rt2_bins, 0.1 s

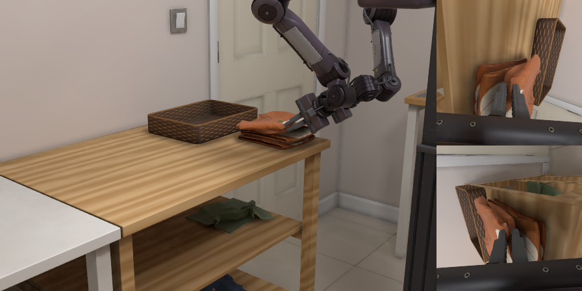R 361 -83 897, 82 11 -56, -56 -1 -83, 7. L 359 57 898, 83 2 -56, 56 1 83, 7. Base. Camera -591 1471 1341, 63 -72 -29, -75 -66 -1

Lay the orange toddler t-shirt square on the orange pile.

0 127 128 127 128 127 128 240 127 128 126 128 127 128 237 128 128 128
